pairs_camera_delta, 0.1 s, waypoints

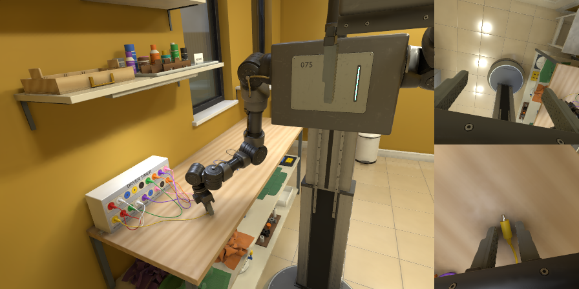R -35 301 1131, 26 85 45, 48 29 -83, 27. L 205 -62 308, 8 92 37, -85 -13 51, 110. Base. Camera 717, -8 -92 -38

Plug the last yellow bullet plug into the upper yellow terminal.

R: position x=-1 y=+4 z=+2 rotation rx=+0.0 ry=-0.2 rz=+0.1 | L: position x=+0 y=+0 z=+1 | base forward=+0 left=+0 turn_left=+0.0
